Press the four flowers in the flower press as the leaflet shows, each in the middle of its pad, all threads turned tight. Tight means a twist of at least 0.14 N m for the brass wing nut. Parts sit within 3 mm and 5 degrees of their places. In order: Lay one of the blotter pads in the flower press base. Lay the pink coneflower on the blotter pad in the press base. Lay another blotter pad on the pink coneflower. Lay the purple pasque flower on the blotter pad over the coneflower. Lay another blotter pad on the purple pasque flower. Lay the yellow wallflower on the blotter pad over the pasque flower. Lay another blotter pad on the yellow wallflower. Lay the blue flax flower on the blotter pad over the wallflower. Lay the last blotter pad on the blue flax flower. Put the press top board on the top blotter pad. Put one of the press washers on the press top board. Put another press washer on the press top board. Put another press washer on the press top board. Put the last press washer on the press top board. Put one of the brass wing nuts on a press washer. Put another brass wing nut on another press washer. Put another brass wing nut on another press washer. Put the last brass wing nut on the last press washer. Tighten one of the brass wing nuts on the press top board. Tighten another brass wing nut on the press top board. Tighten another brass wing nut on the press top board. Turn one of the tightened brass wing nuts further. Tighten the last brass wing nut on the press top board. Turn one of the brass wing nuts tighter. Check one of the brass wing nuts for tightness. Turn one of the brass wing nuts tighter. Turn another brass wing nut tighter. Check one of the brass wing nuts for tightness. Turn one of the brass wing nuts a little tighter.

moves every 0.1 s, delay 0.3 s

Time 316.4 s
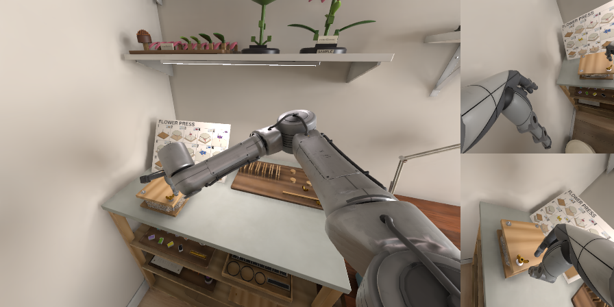C530 R448608363498600506455494589013t515530634i517571636m507547580r489543571e549546354 L383546291500600501545500411104t509510633i525388635m506387635r489387631e357518192 E473530

R502486499
R501478499
R501473499
R501475500
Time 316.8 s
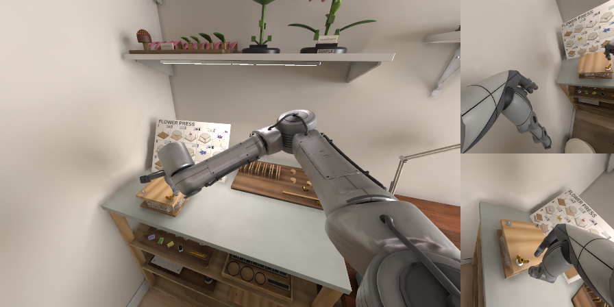C530 R448608363498600506455494589013t515530634i517571636m507547580r489543571e549546354 L383546290500600500545500411104t509510633i525388635m506387635r489387631e357518192 E473530

R502482500
R501490499
hold
hold
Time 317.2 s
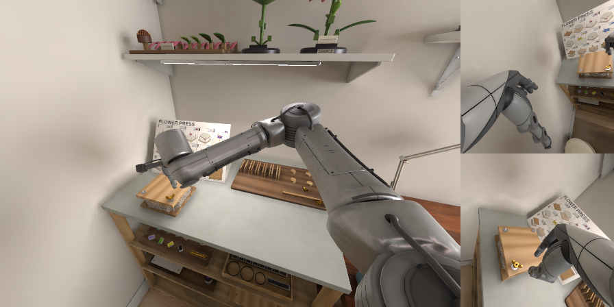C530 R448598363498600506455494589013t515530634i517571636m507547580r489543571e549541353 L383546290500600500545500411104t509510633i525388635m506387635r489387631e357518192 E473530

hold
R502499500 B503500500
B512500500
B524501500
